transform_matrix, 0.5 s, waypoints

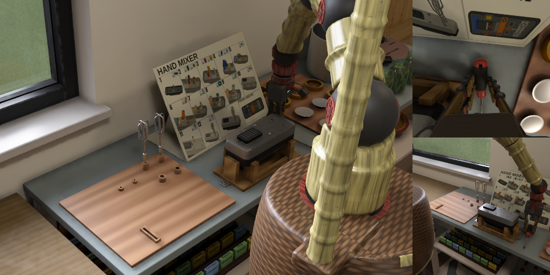R 527 -510 24, 0 0 -100, 13 -99 0, 30. Base. Camera -334 888 1038, 53 -64 -55, -75 -66 5
matrix: 0.991 0.132 -0.001 0.527 0.132 -0.991 0.000 -0.510 -0.001 0.000 -1.000 0.024; gripper: 0.030
base: 0.000 0.000 0.000

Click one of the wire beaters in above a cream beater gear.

matrix: 0.991 0.132 0.001 0.527 0.132 -0.991 0.000 -0.509 0.001 0.001 -1.000 0.024; gripper: 0.049
